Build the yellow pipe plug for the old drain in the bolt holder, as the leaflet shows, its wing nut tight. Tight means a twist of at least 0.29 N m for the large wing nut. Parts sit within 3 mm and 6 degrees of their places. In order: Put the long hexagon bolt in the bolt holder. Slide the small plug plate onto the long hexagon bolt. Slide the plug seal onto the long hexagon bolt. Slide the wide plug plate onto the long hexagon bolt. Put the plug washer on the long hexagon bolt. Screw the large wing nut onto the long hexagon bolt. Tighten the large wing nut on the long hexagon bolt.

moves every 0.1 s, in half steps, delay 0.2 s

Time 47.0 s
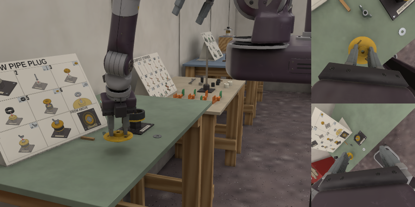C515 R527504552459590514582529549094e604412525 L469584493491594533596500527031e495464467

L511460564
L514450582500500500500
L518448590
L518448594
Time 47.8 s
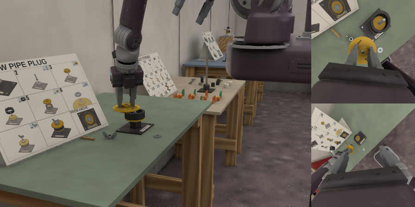C515 R527504552459590514582529549094e604412525 L473568522490594532596500528031e503452485

L514494595
L510510570
L507520545500498500500
L501524522
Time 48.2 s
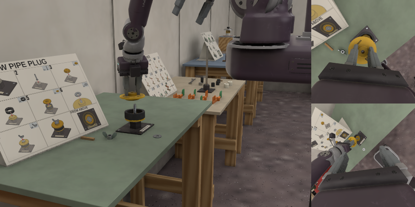C515 R527504552459590514582529549094e604412525 L477565545491594533596500528031e509455497

L499522506
L499520498
L500514497501500502500
L500508497
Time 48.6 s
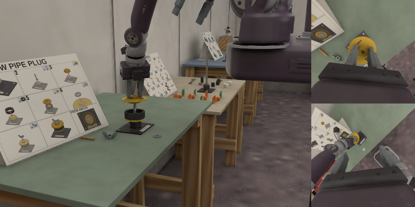C515 R527504552459590514582529549094e604412525 L477570549491594532596500529031e509460500

hold
hold
hold
hold
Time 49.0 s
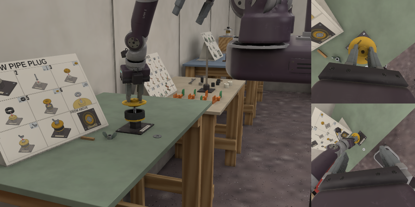C515 R527504552459590514582529549094e604412525 L477572549490594532596500529031e509461500

hold
L502496496
hold
L502498496
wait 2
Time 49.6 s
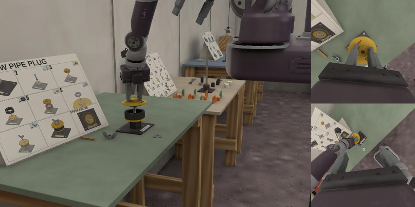C515 R527504552459590514582529549094e604412525 L477572549490594533596500529031e509461500

L502508499
L502520499
L500530497
L500532497
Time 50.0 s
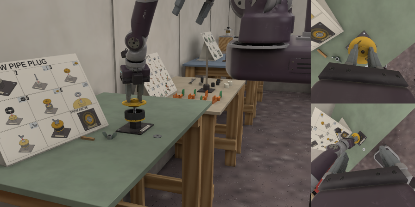C515 R527504552459590514582529549094e604412525 L477573549490594532596500529031e508462500

L502522499
L502510499501500502515
hold
hold
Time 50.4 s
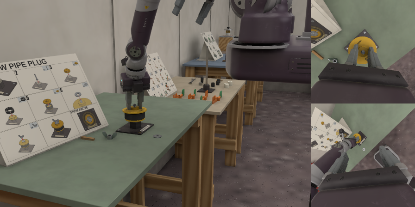C515 R527504552459590514582529549094e604412525 L477579549490594532596500529031e507467502

hold
hold
hold
L502484499
L502470493499500498500
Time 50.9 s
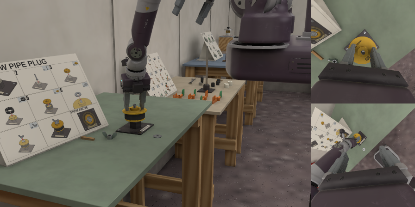C515 R527504552459590514582529549094e604412525 L477580549490594533596500529046e507467502

L502454473495506496500
L507450450488510497496
L519478423479516496500
L537514407474522495500
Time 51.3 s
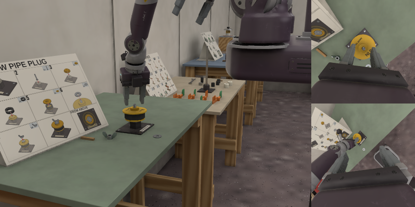C515 R527504552459590514582529549094e604412525 L477573546492595531596500526044e508462500

L560540410471524495500
L574548426469524496500
L578554451472522496500
L571554471476518498500
